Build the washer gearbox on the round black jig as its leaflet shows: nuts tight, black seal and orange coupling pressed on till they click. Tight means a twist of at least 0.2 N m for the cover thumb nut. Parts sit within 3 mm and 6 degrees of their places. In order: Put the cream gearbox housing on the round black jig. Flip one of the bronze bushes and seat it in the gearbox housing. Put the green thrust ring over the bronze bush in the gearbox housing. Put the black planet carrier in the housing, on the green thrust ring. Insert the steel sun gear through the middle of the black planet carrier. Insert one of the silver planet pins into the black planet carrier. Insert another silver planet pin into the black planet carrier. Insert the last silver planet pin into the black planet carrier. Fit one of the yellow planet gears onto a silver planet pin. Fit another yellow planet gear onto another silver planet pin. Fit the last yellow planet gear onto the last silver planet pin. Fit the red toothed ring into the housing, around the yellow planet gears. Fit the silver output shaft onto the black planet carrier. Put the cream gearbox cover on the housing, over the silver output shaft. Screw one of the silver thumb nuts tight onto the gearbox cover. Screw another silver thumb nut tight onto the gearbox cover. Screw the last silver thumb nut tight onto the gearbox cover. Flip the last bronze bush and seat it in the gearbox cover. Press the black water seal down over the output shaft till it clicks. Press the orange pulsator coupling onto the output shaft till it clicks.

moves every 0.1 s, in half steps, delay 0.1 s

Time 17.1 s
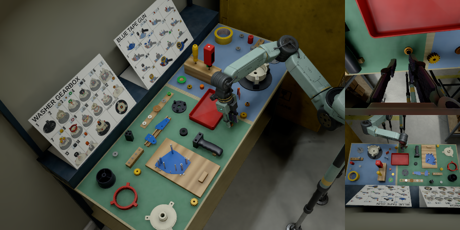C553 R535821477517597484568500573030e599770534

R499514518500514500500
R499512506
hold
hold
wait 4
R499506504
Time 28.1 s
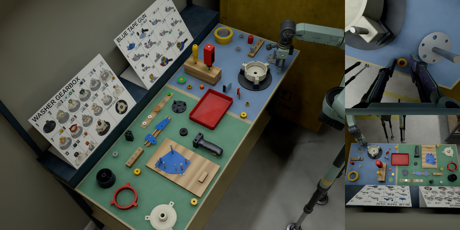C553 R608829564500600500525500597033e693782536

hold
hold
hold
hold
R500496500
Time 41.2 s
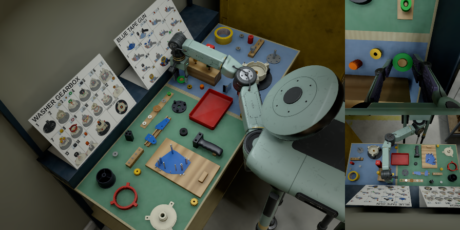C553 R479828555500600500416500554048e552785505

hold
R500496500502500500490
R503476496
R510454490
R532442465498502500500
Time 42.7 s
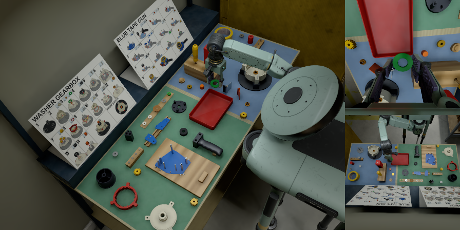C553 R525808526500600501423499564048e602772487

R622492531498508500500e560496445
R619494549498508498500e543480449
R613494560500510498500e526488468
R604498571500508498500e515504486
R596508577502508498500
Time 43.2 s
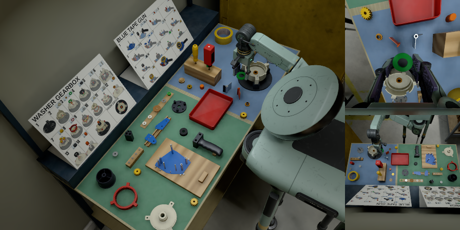C553 R557806536500600500429500570048e617771474

R579526570502506498500
R556540554500504498500
R529544531
R508538512
R500522502502500500500
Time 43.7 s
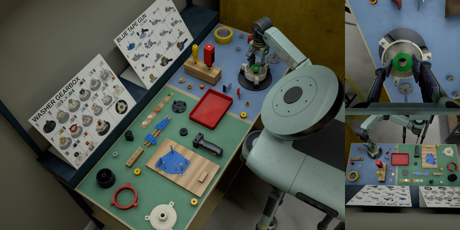C553 R575813551500600499432501574048e618776476

hold
hold
hold
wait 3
R500502500
R500506498
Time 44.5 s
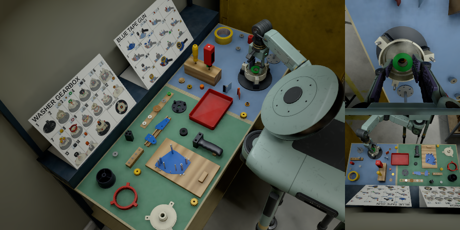C553 R575815551500600500432500574048e619778476

R500508498
R498508500
R498508500
R500510498
R500510498
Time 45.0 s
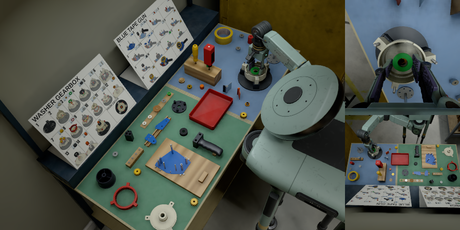C553 R574817551500600500432500574048e619779476

R500510500498500502500
R500512500
R500512500500500500500
R500508500
R500504500
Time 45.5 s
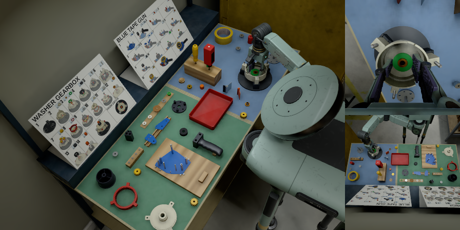C553 R574820551499600499432500574048e620780476

hold
hold
R500500500
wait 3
R500500500500500500510
R500500500500500500506
hold
hold
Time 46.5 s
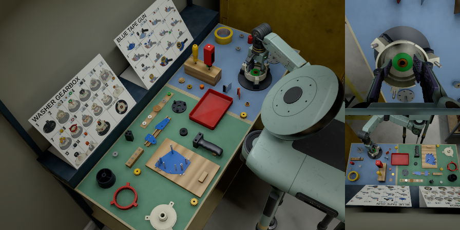C553 R574820551499600499432500574054e620780476

R500494500
R500480500
R500466500
R500458500
R500462500
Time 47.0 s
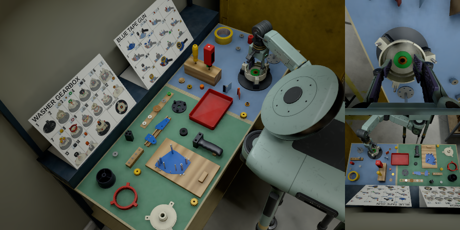C553 R575815551499600499432500574054e619778476

R500480500
hold
hold
R483488493500506500472
R461476481500512500500
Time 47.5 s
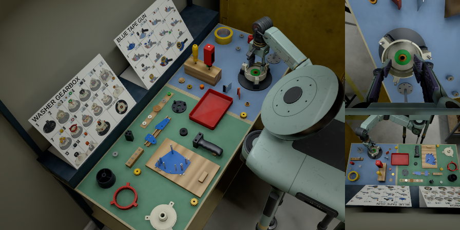C553 R574811551499600499433500574054e618776476

R429472467500520500500
R408480458500526500500
R389492450500530500500
R387506448500532500500
R384512445498534500500
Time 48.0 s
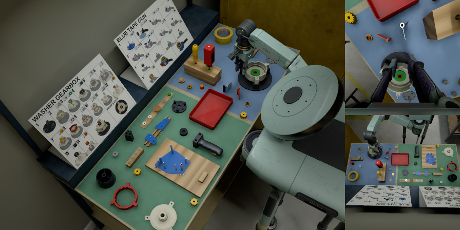C553 R552806540500600500450500587026e613771478

R382512445498534500500e458494531
R380512445500534502500e453502539
R383512447500534502500e447494536
R385512448500534502500e438504542
R381514447500534502500e429508545
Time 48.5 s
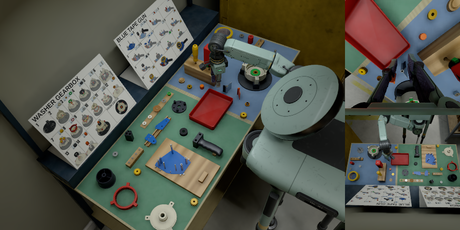C553 R520810526500600500480500598026e601767486

R383516447500534502500e423496537
R386514446500534500500
R384514445500534500500e409500533
R385514448500534502500e405512532
R398514454500530502500e413506522
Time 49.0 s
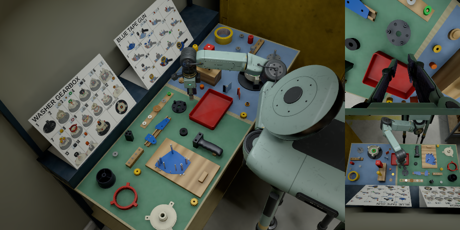C553 R489814511501600500511500599026e579767496

R411514460500526502500e423494509
R444518474500516502500e451494504
R472522487502508502500e479504504
R492514497
hold
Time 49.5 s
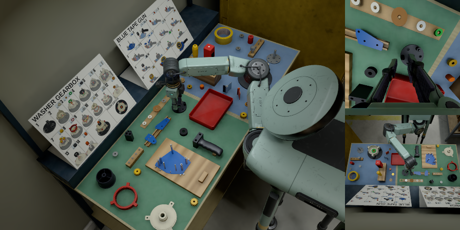C553 R472819503500600500528500596026e562767499

hold
hold
R500500500
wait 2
R502510500
R502522502
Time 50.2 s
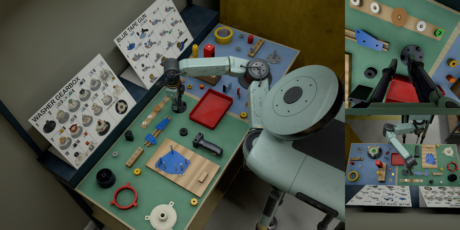C553 R472819503500600500528500596026e562767499

R502532502
R500534500
R500528500
R500520500
hold
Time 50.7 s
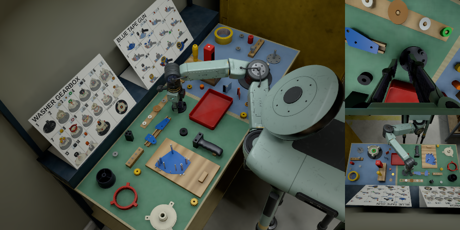C553 R472827504500600500528500596026e563771500

R500502500
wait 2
R500500500498498500474
hold
R500500498500500500500
hold
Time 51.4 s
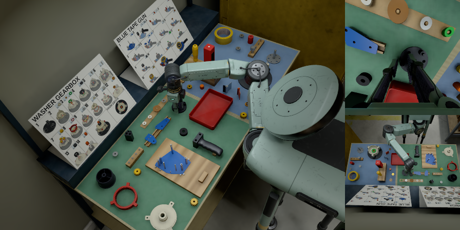C553 R473827504500600500527500596021e563771501

R500500500
hold
hold
hold
R502490498
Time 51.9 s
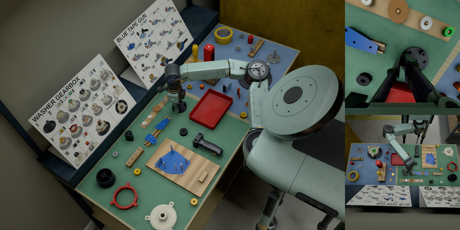C553 R473827504500600500527500596009e563771501

R505470495
R515448484
R527432470e519494495
R535426461e523496496
R537432464
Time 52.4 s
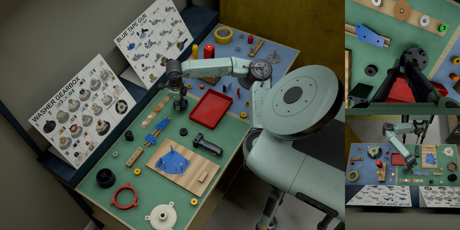C553 R476817500499600500527500596009e566769499

R532444469
R522462477
R513480486
R505494495
hold
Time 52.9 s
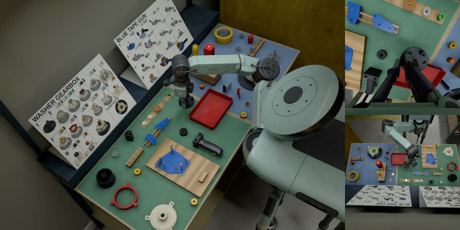C553 R483805493500600500527500596009e571764497

hold
hold
B499497500
B497492500
B495486500
R502498500500502500500 B493481500
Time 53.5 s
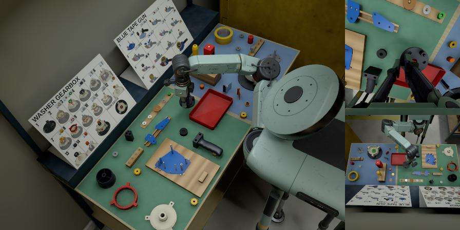C553 R484805494500600500527500596009e572764498

B492476500
B490471499
B488467499
B487464500
B487461500
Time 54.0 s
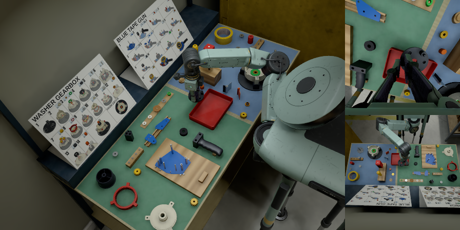C553 R496804502500600500528500596009e584764506

B486458500
B485457499
B485457499
B485458500
B486459500
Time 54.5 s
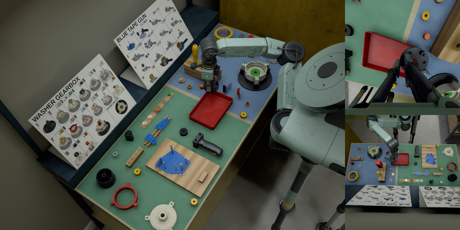C553 R515804516500600500528500596009e603764520

B486461500
B487464499
B489468499
B491472500
B492476500
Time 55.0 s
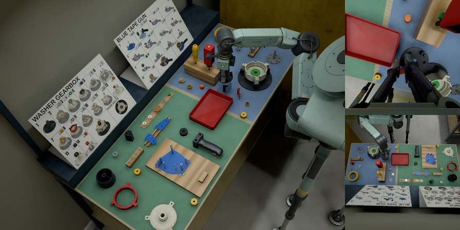C553 R533804529500600500529500596009e621764533

B493481500
B495486500
B497492500
hold
hold
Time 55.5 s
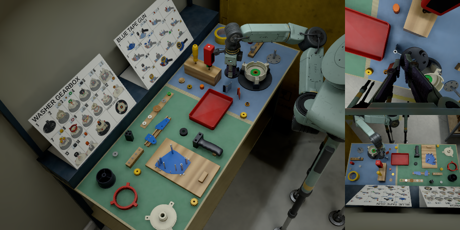C553 R541804535500600500528500596009e629764539

R517498505500504500500
R536494512500510500500
R559490522500518500500
R574490527500522500500
R584496529500524500500
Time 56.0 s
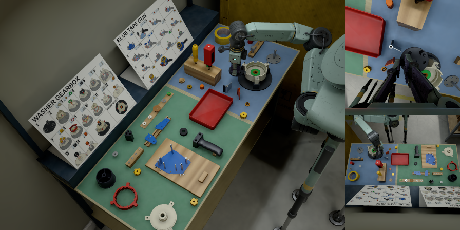C553 R548803538500600500535500594009e636764537

R588506529498524498500
R578518528498522498500
R561528523500518498500
R534530512500512498500
R515524505
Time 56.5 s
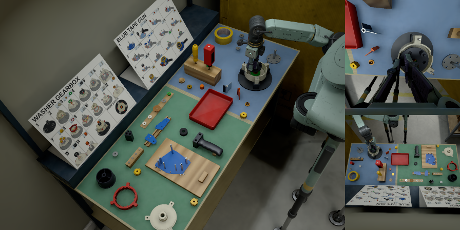C553 R568806545500600500554500584009e655768531

R504514501
hold
hold
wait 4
R500502500
R500506498500496500500
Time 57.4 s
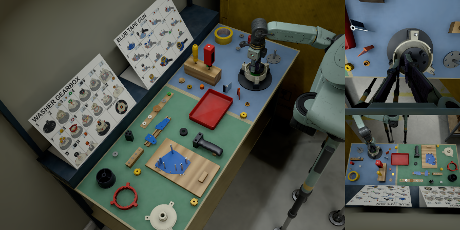C553 R570810546500600500556500583009e657770530

R499510496500494500500
R499510496500494502500
R498510498500494502500
R500512500
R500512500
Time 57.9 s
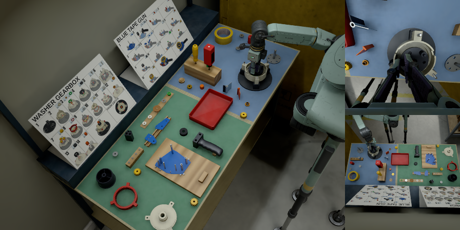C553 R570812545499600499551501586009e657772531

R500512500
R500510500
R500512500
R500508500
R500504500
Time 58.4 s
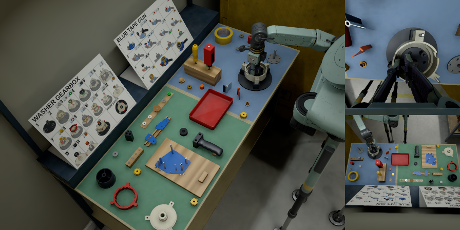C553 R570816545499600499551501586009e658773531

hold
hold
R500502500500500500510
R500502500500500500504
hold
hold
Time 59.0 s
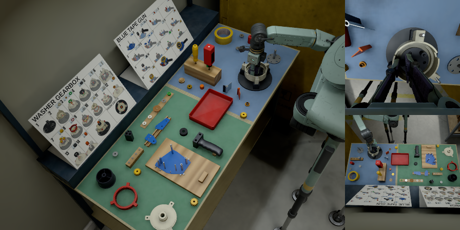C553 R570816545500600500551501586013e658773531

R500494500
R500482500
R500474500
R500472500
R500478500
R500490500
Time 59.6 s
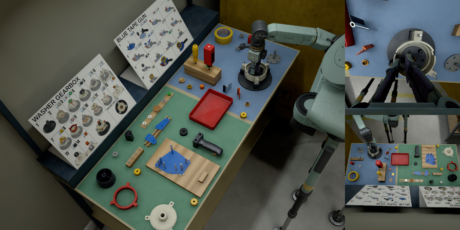C553 R570811545499600500551501586013e657771531

hold
hold
R503494519500496500529
R505488541500490500500
R510490569500482500500
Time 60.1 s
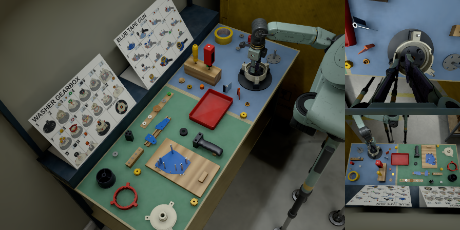C553 R570809546500600500550501586014e657771531

R513496590500476500500
R515502602502472500500
R516504608502470498500e478492508
R517504613502470498500e472488509
R517504611502470500500e467502517
